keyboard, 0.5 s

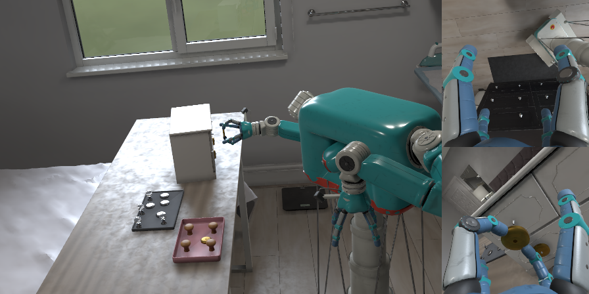R -87 889 2119, -100 0 -6, 0 100 10, 31, tips 0 -22 111, 77 0 121, 0 22 111, -82 0 120. L 267 817 1195, 2 100 -1, -58 2 82, 126, tips 0 73 123, 73 0 123, 0 -73 123, -73 0 123. Base. Camera 1065, -4 41 91, 99 11 0

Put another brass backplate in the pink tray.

R> d2 f2 s2 q1 x14
